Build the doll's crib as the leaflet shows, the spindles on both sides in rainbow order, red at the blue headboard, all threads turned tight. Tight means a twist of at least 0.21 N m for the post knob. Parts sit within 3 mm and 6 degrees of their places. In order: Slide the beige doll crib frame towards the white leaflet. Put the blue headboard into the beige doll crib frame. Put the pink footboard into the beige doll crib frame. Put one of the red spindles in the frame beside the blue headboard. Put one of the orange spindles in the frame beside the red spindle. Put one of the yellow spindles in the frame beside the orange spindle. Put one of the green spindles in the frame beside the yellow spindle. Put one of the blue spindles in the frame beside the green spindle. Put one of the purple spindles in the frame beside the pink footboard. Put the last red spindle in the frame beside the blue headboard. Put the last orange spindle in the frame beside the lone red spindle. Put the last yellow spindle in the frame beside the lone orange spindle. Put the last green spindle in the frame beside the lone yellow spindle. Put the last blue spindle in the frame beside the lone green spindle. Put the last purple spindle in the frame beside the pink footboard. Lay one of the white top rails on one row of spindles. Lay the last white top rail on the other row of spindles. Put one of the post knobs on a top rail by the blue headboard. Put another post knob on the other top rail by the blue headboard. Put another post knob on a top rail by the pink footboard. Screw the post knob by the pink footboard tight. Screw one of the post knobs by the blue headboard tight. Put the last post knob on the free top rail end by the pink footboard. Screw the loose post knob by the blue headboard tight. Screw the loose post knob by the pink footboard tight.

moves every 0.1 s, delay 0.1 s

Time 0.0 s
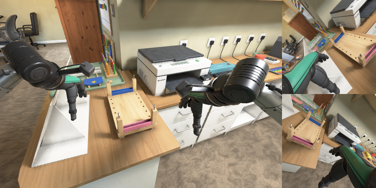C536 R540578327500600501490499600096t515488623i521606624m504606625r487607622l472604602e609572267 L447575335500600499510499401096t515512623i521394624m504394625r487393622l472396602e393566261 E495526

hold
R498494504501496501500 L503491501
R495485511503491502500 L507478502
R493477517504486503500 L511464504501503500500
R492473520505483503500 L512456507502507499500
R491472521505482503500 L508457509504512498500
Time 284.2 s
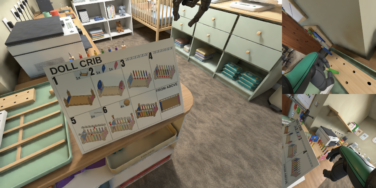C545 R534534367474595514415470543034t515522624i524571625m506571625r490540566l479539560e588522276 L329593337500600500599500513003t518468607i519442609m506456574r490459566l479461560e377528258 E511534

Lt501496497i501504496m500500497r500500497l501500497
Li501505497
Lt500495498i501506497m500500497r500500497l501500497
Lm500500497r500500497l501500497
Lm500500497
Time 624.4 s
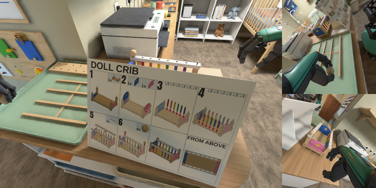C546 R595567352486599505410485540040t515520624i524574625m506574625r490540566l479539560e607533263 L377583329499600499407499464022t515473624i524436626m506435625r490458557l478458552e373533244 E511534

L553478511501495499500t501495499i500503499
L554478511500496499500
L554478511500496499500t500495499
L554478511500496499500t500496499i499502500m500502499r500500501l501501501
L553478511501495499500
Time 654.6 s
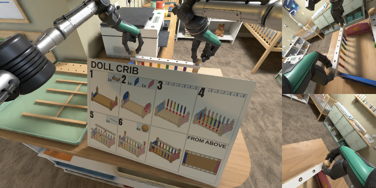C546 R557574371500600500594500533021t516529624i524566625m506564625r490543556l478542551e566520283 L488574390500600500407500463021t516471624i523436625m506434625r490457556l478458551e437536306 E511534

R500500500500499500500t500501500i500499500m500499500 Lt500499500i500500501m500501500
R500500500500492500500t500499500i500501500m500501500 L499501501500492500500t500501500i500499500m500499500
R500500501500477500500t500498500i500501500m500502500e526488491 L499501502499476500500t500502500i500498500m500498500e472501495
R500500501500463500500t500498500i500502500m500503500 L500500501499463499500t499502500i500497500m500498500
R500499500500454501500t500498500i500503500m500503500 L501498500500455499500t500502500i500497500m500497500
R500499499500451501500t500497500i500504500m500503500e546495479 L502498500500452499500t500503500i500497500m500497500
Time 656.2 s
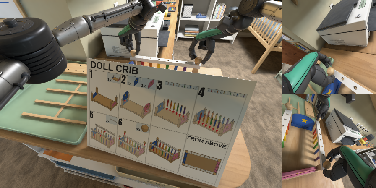C546 R557574371500600500433500574033t515523624i524571626m506570625r490539566l479539559e593530274 L488574391501600500570500428033t515477624i523430625m507429626r490460566l478461559e452529306 E511534

R499499499500484501500 L500500499500484500500
R500500500500484500500 L500500499499484500500
R500500500500485500500 L501500499499484500500
R500499500500489500500 L500500498500489500500
L500500498500495501500
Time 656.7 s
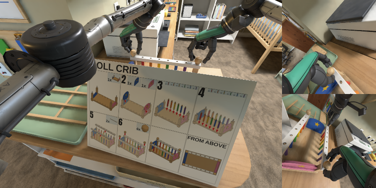C546 R557574371499600500417500555034t515523624i524571626m506570625r490540566l479539559e586532278 L489575391501600499585499448033t515477624i523430625m507429626r490459566l478461560e471530302 E511534

hold
hold
L500499500
Le496499501
hold
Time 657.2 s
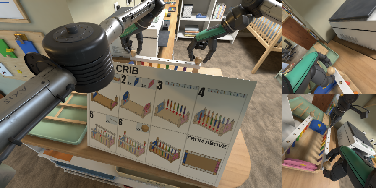C546 R557574371500600499416500554034t515523624i524571626m506570625r490540566l479539559e585532278 L489575391500600499586499449033t515477624i523430625m507429626r490459566l478461560e474530301 E511534

hold
R500499500
hold
hold
Rt500505500i500495500m500496500 Lt500496500i500504500m500505500
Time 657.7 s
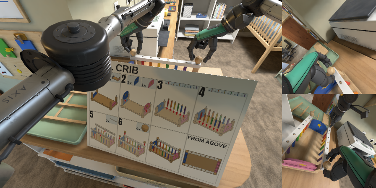C546 R557573371500600499416500554034t515523624i524571626m506570625r490540566l479539559e585532278 L489574391500600499586499449033t515477624i523430625m507429626r490459566l478461560e474530301 E511534

R500500500500501500500i500494500 L500500500500501500500t500495500m500506500
R500500500500502500500t500505500i500494500m500496500 L500500500500502500500i500505500m500506500
R500500499500502500500t500501500i499499500m500501500 Lt500501500i501500500m500501499
R499499499500502500500t501506498i499498499m500499499r500500499l500500499 L500499500500502500500t500497499i500501499m500503498r500500499l501500499
R500499500500503500500t501513496i499495498m500496498r500500497l500500497 L501499500500503500500t501491498i499503499m499505498r500500497l500500497
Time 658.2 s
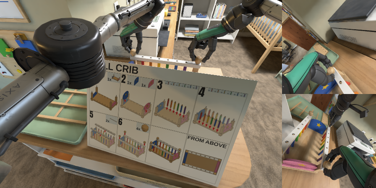C546 R557574371500600499417500556025t515527624i523565625m506567625r490540566l479539559e587532278 L489575391500600499585500447025t515473624i524434625m507433625r490459566l479461559e470529302 E511534

R500499500500510500500t502516495i499493498m500494498 L501499500501510500500t501485496i499506498m499508497l501500497
R499499500500518500500r500500497l501500497 L500499500501518499500t501487497r500500497e451497512
R499499500500523500500t502515496i499492498m500495499r500500497 L499499500500523499500t501487497i499506499m500510497r500500497l501499498
R499499500500524500500l501501498 L500499500500525499500t501489497i499505499m500508497l500500498
R500499500500530499500r500500497l500500498 L500499500500530500500t500490497i500503500m500507498r500500497l500500498
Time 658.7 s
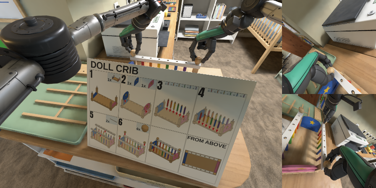C546 R557574371499600499434500575021t514528624i524564625m506564624r490540561l479539555e594531273 L489575391500600500569500428020t516470624i523436624m506435625r490460561l479460555e450529306 E511534

R500499500500539499500i499493498l500500498 L500499500500539500500t500489497l500500498
R500500500500546499500t502513496i499494498r500501497l500500498 L499499500500546500500t500491497m501506498r500499497l500499498
R500500499500549499500t502515496i499493498l500501498e496475499 L499500500500549500500t500490497l500499498e456503494
R500500500500551499500 L499500500501550500500t499489497r500499498l500499498
R500500500500552499500t503514496r499501499l500501499 L498499500501551500500
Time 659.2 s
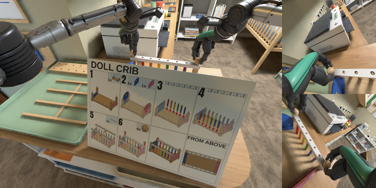C546 R557574371500600500499500600021t514529624i524564625m506565624r490541557l479540552e595521271 L489575391500600499504499400021t516471624i524437625m506435625r490459558l479459552e429530305 E511534

R500500500499553499500l500501499e466486517 L498500500500551500500r499499499l500499499
R500500500499552499500 L498500501500551500500
R501500499499551499500t503513497i498493498r500501499 L498501501500549500500
R501500499499548499500 L498501500500546499500t498490497i499502499r500499499
R500500499499544499500 L498501500500543500500
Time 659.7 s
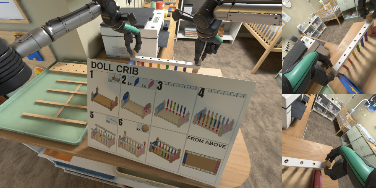C546 R557574371499600500576500565021t515529624i524564625m506564624r490542556l478542551e577519280 L489575390500600500426499433021t517471624i524437625m507435625r490458556l478458551e429536305 E511534

R500500499499531499500 L499502500500531500500
R500500499499515500500t502512497i499494499m500497499r500501500 L500501500500515500500t497489497i499505499
Lt497487496m500507497
R500500499t501511497i499494498 Lt497486496i499506498
Rt501510498 Lt498485496m499509497
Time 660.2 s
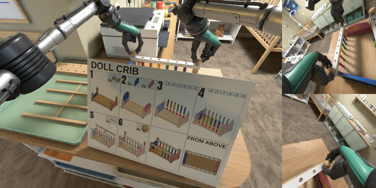C546 R557574371499600500594501533021t516529624i524565626m506564624r490543556l478542551e567522283 L488575390500600501407501463020t516471624i523436625m507435625r490457556l478458551e438536306 E511534

Rt500506498i499496499m500498499 Lt498490497i500504499m500506498
R500500499500499500500t500502500i500499500m500499500 L500501500499499500500t500498499i500501500m500501499
R500500499500493500500t500499500i500501500m500501500 L499501500499493500500t500501500i500499500m500499500
R500500500500478500500t500499500i500501500m500502500e526489492 L500500501499478500500t500501500i500498500m500498500
R500500500500464500500t500498500i500502500m500502500 L500500501500464500500t500501500i500497500m500498500e462498493
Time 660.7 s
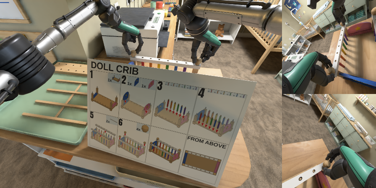C546 R557574371500600499586500551025t516526624i524567625m506566625r490543556l478542551e571520282 L488575391500600499416500446025t516473624i524434625m507433625r490457556l478458551e434536305 E511534

R501499500500455501500t500498500i500503500m500503500 L501499500500456499500t500502500i499498500m500497500
R501499499500451501500t500497500i500504500m500503500 L502498499500452498500t500502500i499498500m500497500
R501499500501449502500r500498503l500499503e544502478 L503498499500449498500i500498500r500500501
R500500500501447502500m500502500r500497504 L502499500500448499500t499502500i500498500r500501502l500500503
R499499500501447502500t499499500r500498506l501498506 L501500501499449500500i500498500m500499500r500502506l501502505
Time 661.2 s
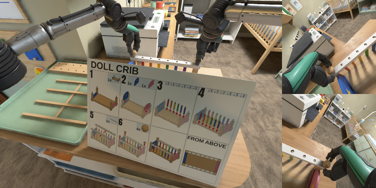C546 R557574371500600499527501596032t516524624i524571625m506569625r490541559l478541553e592519273 L488575391501600500476500403030t516475624i523431625m507430625r490458557l478458552e425531304 E511534

R499499500501449501500m500501501 L502500501499450500500r500501504l501503504e533489506
R500499501501451501500r500499503l500500503 L502500501499450500500l500502504
R501499501501451501500r500500502l500500502 L501498500500451500500t500501500r500502503l500501504
R501499501501456502500r500500502l500500502 L500499499499456500500r500502503
R500499501501467502500r500500502e488512510 L500500499499467500500r500501503
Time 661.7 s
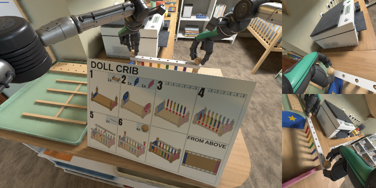C546 R557574371501600500447501584033t515523624i524571625m506571626r490540564l478539559e596530272 L489575391501600500556500417032t515477624i523430625m507429625r490461563l478461559e445528306 E511534

R499500500500478501500r500500502 L500501499499477500500
R499499499500483500500 L500500499499482501500r500499501
R499500499500484500500 L500500499499484501500r500499501
R500500500500484500500 L501500499500484500500r500499501
R501500501500484500500 L500500499500484500500
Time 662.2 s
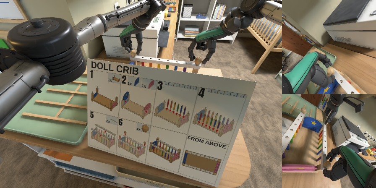C546 R557574371500600500422500562033t515523624i524571625m506571626r490540566l478539559e589532276 L489575392501600500580499441032t515477624i523430625m507429625r490460565l478461559e462530305 E511534

R500499500500488500500 L500500498500488500500
hold
R500499499 L499499499
hold
hold
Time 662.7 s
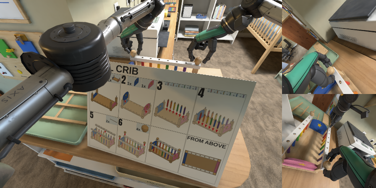C546 R557574371500600500416500554033t515523624i524571625m506571626r490540566l478539559e585533279 L489575391501600500586499450032t515477624i523430625m507429625r490460566l478461559e472530301 E511534

R500500500500501500500t500504500i500496500m500496500 L501500500500501501500t500498500i500502500m500503500
Rt500505500i500495500m500494500 Lt500497500i500503500m500504500
R500500499500502500500t500505500i500495500 L501499500500502500500m500505500
Rt500502499i500499499m500499499 L500499500t500497500i500503500m500501500
R500499500500502500500t501507498i499498499m500498498r500501498l500500499 L500499500500502500500t500497501i500503501m500499500
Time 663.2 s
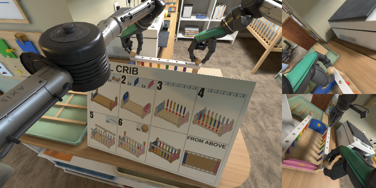C546 R557574371500600500417500555024t515527624i524566625m506566625r490540566l478539559e586533278 L489575392500600500585500448026t515474624i523433625m507432626r490460566l478461559e471530302 E511534

R500499500500503500500t502513496i499496498m500495497r500500497l501500497 L500500500500503500500m500499500
R500499500500510500500t502516496i499494499m500494498r500500497 L500499500500510500500t499500500i500499500m500502500
R499499500500518500500r500500497l501501497 L500499500500518500500t500495499i500502499m500505499r500500499l501500499
R499499500500523500500t501515496i499493498m500494498r500500497e522493487 L499499499500523499500t501491497i500504498m500507498r500500497l501500497e450494509
R499499500500524500500i499493498r500500497l500500498 L500500499500524499500t501490497m499507498
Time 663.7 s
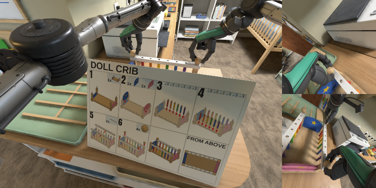C546 R557574371500600499431500572021t515528624i524564625m506564624r490540562l479540555e593532274 L489575391500600500572500431021t516470624i523436625m507433626r490460564l479461558e455529306 E511534

R500499500500530500500r500500497l500500498 L499500499500530500500m499507497r500500497l501500497
R500500500500539499500l500500498 L499499500500539500500t499489497i499504499m500507497r500500497
R500500499500546499500r500501497l500501498e505475492 L499499500500546500500t498492498i499502500m500506498l501499498e449501496
R499500499500549499500 L498499500500549500500t498490497i499503499r500500497l500500498
R500500500500551500500 L498499500501550500500t498487496i500504499m500507497l500500498
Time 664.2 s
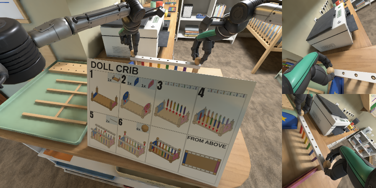C546 R557574371500600500499500600021t514529624i524564625m506564624r490541557l479541552e597522270 L489575390500600499504499400020t517470624i523437624m506434625r490460559l479461554e432529305 E511534

R500500500500552500500t503515496r499501499l500501499 L498499501501551500500r500499497l500500498
R500500500499553499500e466485516 L497500501501551500500t498485495i500505499m500509497l500499498
R500500500499553499500 L497500502500551500500i499505499
R500500500499551499500r500502499 L497500502500549500500t498486496r499499499l500499499
R500500500499547499500 L497501502500546500500
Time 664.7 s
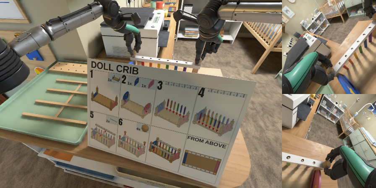C546 R557574371499600500571500571021t514529624i524564625m506564624r490542556l478542551e581517278 L489575390499600499431499427019t517470624i524437625m506434625r490459557l479460552e427535304 E511534

R500500500499544499500 L498501501500543500500t496487496i499504499m500507498r499499499l500499499
R500500499499532499500 L498502501500531499500t496489497r500499499
R500500499499516500500t503514496 L499502500500515499500t495490497i499503499
R500500499499504500500 Lm500506498
Lt495491497i500502499r500499500
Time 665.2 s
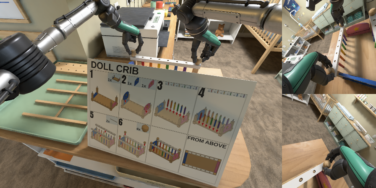C546 R557574371499600500594500534021t515529624i524564625m506564624r490543556l478542551e567521283 L489574390501600500407501463020t516470624i523437625m506434625r490458556l478459551e437536306 E511534

hold
Rt501509498i499496499m500497499 Lt498494499i500501500m500504499
Rt500502500i500499500m500499500 L499501501t500498500m500501500r500501500
R500500500500494500500t500499500i500501500m500501500 L499501502500493501500t501500500i499499500m500499500
R500500500500478500500t500499500i500501500m500501500e526488491 L499501502500478500500t500501500i500498500m500499500e472500496
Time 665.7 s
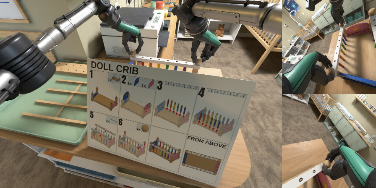C546 R557574371500600500592500539024t515527624i524566625m506565624r490543556l478542551e567521283 L488575390500600500409500458023t517472624i523436625m506433626r490458556l478459551e437536306 E511534

R501500500500464501500t500498500i500502500m500502500 L499500501500464499500t499501500i500498500m500498500
R501499499500455501500t500498500i500502500m500503500 L500499500500455499500t499502500i500498500m500497500
R500499499500451501500t500497500i500502500 L502499500499452499500t500503500i499498500m500496500
R500499500500449501500i500502500m500502500r500499502l500499501e542501479 L503498500499450499500i499498500
R500500500500447502500i500502500m500502500r500497503l500498503 L502499500500448499500i500499500e509484502
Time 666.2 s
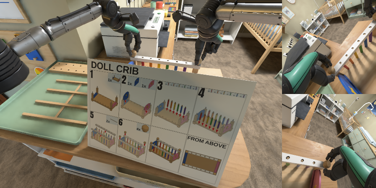C546 R557574371500600499536501593030t515524624i524569625m506569625r490542557l478541552e588517275 L488575390500600499467499405030t516475624i523432625m506429626r490458556l478459551e425532304 E511534

R500500500501448502500i500502500r500497504l501498506 L502499500500448499500t499501500i501499500r500502503l500501503
R500499500501449502500r500499506l500500504 L502498501500450499500t499501500i501498500r500501506l501503504
R501500500501451501500l500500503 L501500500499451500500t499501500r500501505l501502506e541492506
R501499501501451501500r500499503l500500502 L501500501499451500500l500501503
R500499501501455502500m500501501r500500502 L501499500499455500500t500501500r500500502l500500502
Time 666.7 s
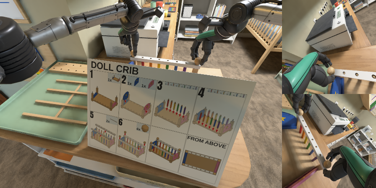C546 R557574371501600499452501588032t515523624i524570625m506570625r490540564l478540558e597527271 L488575392501600500550500414032t515476624i524430625m506429626r490460562l478461556e440527306 E511534

R500500501501467502500r500500502 L501500498499466500500r500500502l500500502
R499500500501477501500l501500501 L500500498499477501500r500500502
R499499499500482501500r500500501 L500500499499482501500r500500502l501500502
R499499499500483501500 L500500499500483500500r500500502
R500500500500483500500l500499501 L501500500500483500500
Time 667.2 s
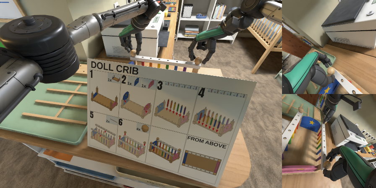C546 R557574371499600500423499563033t515523624i524570625m506571626r490540566l479540559e591533276 L489575391501600500580499440033t515477624i524430625m506429626r490460565l479461559e459529305 E511534

R500500500500484500500 L500500499500484500500
R500500500500490500500 L500500498500490500500
L499500498
hold
hold
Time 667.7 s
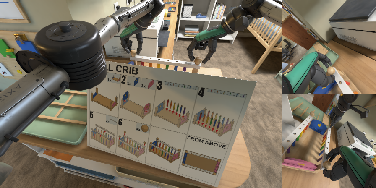C546 R557574371499600500416500553033t515523624i524570625m506571626r490540566l479539560e586533278 L489575391501600500586499449033t515477624i524430625m506429626r490460566l479461559e470530302 E511534

Ri500501500m500499500 Lm500501499
R500500500500501500500t500505500i500496500m500494500 Lt500495500i500504500m500506499
L501499500499501500500m500505500
R500499499500502500500t500505500m500495500 L500499500500502500500i500504500m500504500
R500499499t500501500i500501501m500499500 L501500499500502500500t499500500i500499500m501500500
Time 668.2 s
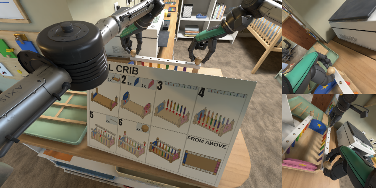C546 R557574371499600500416500555025t515526625i524567625m506565626r490540566l479539560e586533278 L489575391501600500586499448025t515472624i524433625m506433626r490460566l479461559e471530302 E511534

R500500500500502500500t501506499i499499500m500497499l500500499 L499500500500502500500t500494499i499502500m500504499r500500499l500499499
R499500500500503500500t501510497i499496499m500494497r500500497l501500497e504496498 L500500500500503500500t501488497i499505499m500506498r500500497l500500498
R500500499500511500500t501509498i499496499m500496498 L501499501500511500500t501492498i500503499m500504498l501500497
R499499500500519499500t501509498i500497499m500495498r500500497l501501497 L500499500500519500500t501495498r500500497l501500497
R499499500500524500500t501511497i500496499m500494498r500500497l501501497 L500499500500524500500t501494498i500502499m500505498r500500497e452494507
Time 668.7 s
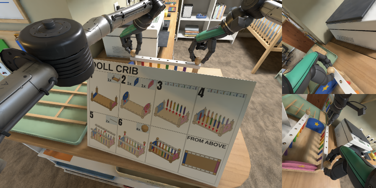C546 R557574371500600500428500570022t514528624i523565625m507565625r490540562l479540556e591532275 L489575391500600500574500433022t516471624i524435625m506434625r490460562l480461556e458529305 E511534

R499499500500526500500t502513497m499493498r500500497 L500499500500526500500t500490497i499503499m500506498r500500497l500500498
R500499499500532500500t502515496i499496499m499493498r500500497l500500498 L500499500500533500500t500488497i499504499r500500497l500500498
R500499499499541499500t503516496i499495499m499492498r500501497l500500498e510478490 L500499500500541499500t500488497m500506498l500500498e450498499
R500500500499547499500m500492497l500500498 L499499500501547499500t501486496i500504499m500507497r500499497l500499498
R500500500500550499500t502513496r500501498l500501498 L499499500501549500500m500507498
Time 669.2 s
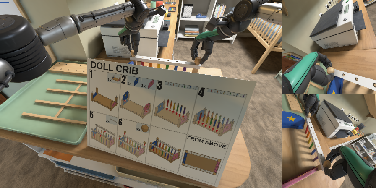C546 R557574371500600499477501597021t515529624i523565625m506565625r490540558l479540553e597524270 L489575391500600499526499403021t515471624i523436624m506434625r491460558l479461553e435528306 E511534

R500500500500551499500t502511497i499495499m500494498e483478506 L499499500501550500500t501485496i499505499m500508498l500499499
R500500500500552499500t501509498i499496499r499501499 L499499501500551500500t500485496r499499499l500499499
R500500500500553499500t501508498m500495498l500501499e464485517 L498499501500551500500
R500500500499552499500i500497499r500501499 L498500501501551500500
R500500500499550499500t501508498r500501499 L498500501501549500500t499486496i500504499r500498499l500499499
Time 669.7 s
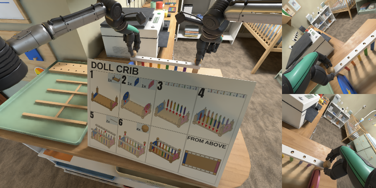C546 R557574371499600500567501574022t515528624i524565625m506564625r490542556l478542551e584516276 L488575390499600500435500424020t516470624i523436625m506435625r490458556l478459551e425533304 E511534

R500500499499546499500r500502499 L499501501500545500500
R500500499499542499500t501509498 L499501501500541500500t498488496m500506497
R500499499499529499500 L500501500500528499500t497489497i499503500m500506498
hold
L500501500499503500500i499503499
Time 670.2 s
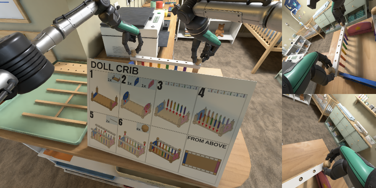C546 R557574371500600500594500534022t515528624i524565625m506564625r490543556l478542551e566520283 L488574391501600500407501463021t517471624i524436625m507435625r490457556l478458550e438535306 E511534

R500500499 Lt497489497m500505498
Lt497490497i500503499
hold
Rt501506498i499498499m500497499 Lt498494499i500501500m500503499
Rt500501500i500499500m500499500 L500501500500499500500t500499500i499500500m500501500
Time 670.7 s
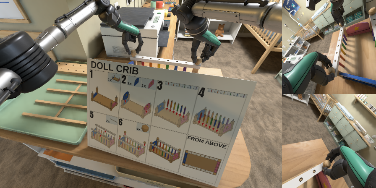C546 R557574371500600500594500534022t515528624i524565625m506564625r490543556l478542551e566521283 L488575391501600500407501463021t516471624i524435625m507434625r490457556l478458550e439535306 E511534

R500500500500493500500t500499500i500501500m500501500 L500501500500492500500t500501500i499499500m500499500
R500499500500478500500t500498500i500501500m500502500e526488491 L500501501500477500500t500501500i500498500m500498500e469500495
R501499500500464501500t500498500i500502500m500502500 L500500501499464500500t500501500i500498500m500498500
R501499499500456501500t500498500i500503500m500503500 L501498499500457499500t500502500i500498500m500497500
R501500499500452501500t500497500m500503500e546495479 L502498499500453499500t500503500i500497500m500497500
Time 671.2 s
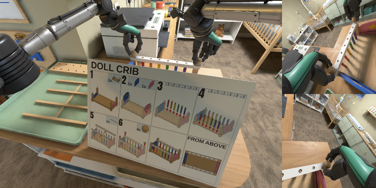C546 R557575371500600499566501575028t515525624i524569625m506568625r490543556l478542551e580517278 L488575391500600500437500423028t516474624i523432625m507431625r490457556l478458550e427534304 E511534

R500499500500449501500m500503500r500499502l500499501 L502499499500450499500i500498500r500501501l500500501
R500499500500447502500i500501500m500502500r500498506l501498505 L502499500500448498500t499502500r500502504l500502503e508484502
R500500500501448502500r500499504l500499504 L502499501500448499500i500499500r500501503l501503504
R501500500501450502500i500501500r500497504l500499503 L501499501500449499500r500502506l500501504
R501499501501451501500r500498504l500500502e512520495 L501499500499450500500r500501504l501500503
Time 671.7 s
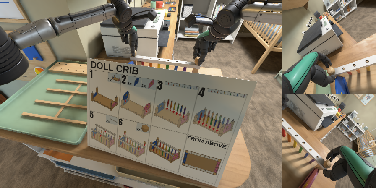C546 R557574371500600499484501599032t515523624i524570625m506570625r490540562l478540555e596521271 L488575391501600500520500402032t516477624i523430625m507430625r490459561l478460555e431528305 E511534

R501499501501451501500 L501499500499451500500r500500504
R500499501501455502500l500500502 L501499499499456500500r500500502l500500502
R500501500500466502500r500500502 L501500498499467500500r500500502l500500502
R499500500500477501500l500500502 L500500499499477500500r500500502
R499499500500482501500r500501501 L499500499499481501500r500500502l500500502
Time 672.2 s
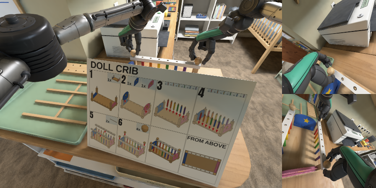C546 R557574371500600499430500572033t515523624i524571625m506570625r490540566l478540558e593530274 L489575391501600500572499430032t516477624i523430625m507430625r490459565l478460558e452528306 E511534

R499499500500483501500l501500501 L500500499499482501500
R500500500500483500500 L501500499500483500500
R500500500500485500500 L500500499500485500500
R500499500500491500500l500499501 L499500498500490500500l501501500
R499499499500496500500
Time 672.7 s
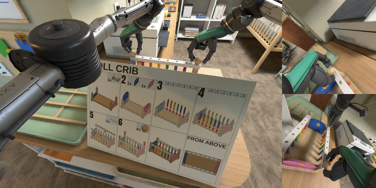C546 R557574371499600499416500554033t515523624i524571625m506570625r490540566l479539559e585532278 L489575391501600500586499449032t516477624i523430625m507430625r490459566l478461559e471530302 E511534

hold
hold
R500500500i500501500m500499500 Lt499499500m499501500
R500500500500501500500t500505500i500496500m500495500 L500500500500501500500t499495500i500504500m499505500
R500500500500502500500m500495500 L500499500500502500500t500495500m500505500
